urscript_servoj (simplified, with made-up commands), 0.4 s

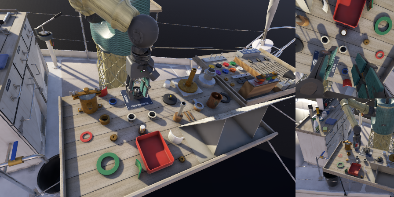R joints 138 36 37 99 -54 -70 42, 755 -256 224, -1 0 -100, -7 -100 0, 46. Torso joints 617. Base. Camera 1131 -471 629, -57 41 -71, 48 87 12
servoj([2.4125, 0.6345, 0.6464, 1.7312, -0.9353, -1.2156, 0.7308])
rq_move(150)
set_torso([0.617])
set_base([0.000, 0.000, 0.0000])

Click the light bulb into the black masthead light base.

servoj([2.2452, 0.5664, 0.6300, 1.6537, -0.9799, -1.0781, 0.7723])
